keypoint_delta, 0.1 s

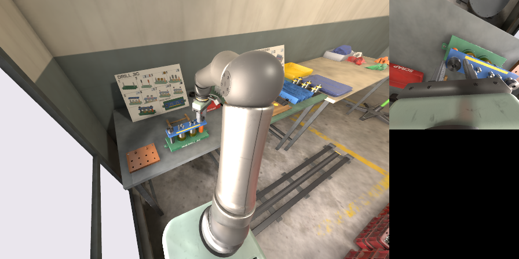R 38 473 546, 0 100 0, -58 0 -82, 43. Base. Head -22 46. Camera 599, 0 72 69, 100 0 0

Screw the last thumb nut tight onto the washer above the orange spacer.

R500495500500499500500499500 B500500500 E500500
